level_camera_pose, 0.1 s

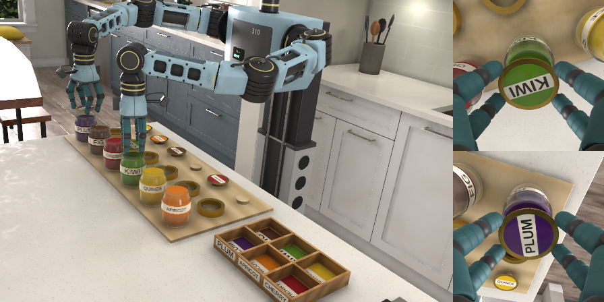R -398 454 1370, 0 100 0, -79 1 61, 48, tips 19 -32 131, 19 32 131, -19 32 131, -19 -32 131. L -202 456 1104, 1 100 0, 28 -1 -96, 47, tips 19 31 131, 19 -32 131, -19 -32 131, -19 33 131. Base. Camera 576, 3 38 92, 100 -9 0
R401614592500600500421501561048t500500500i500500500m500500500r500500500 L449614526501600500528499404047t500500500i500500500m500500500r500500500 B500500500

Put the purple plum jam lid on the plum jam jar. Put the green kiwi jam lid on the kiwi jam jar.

R401618592500600499421501561046t500501500i500499500m500499500r500501500 L450618526501600500528499404045t500498500i500501500m500502500r500499500
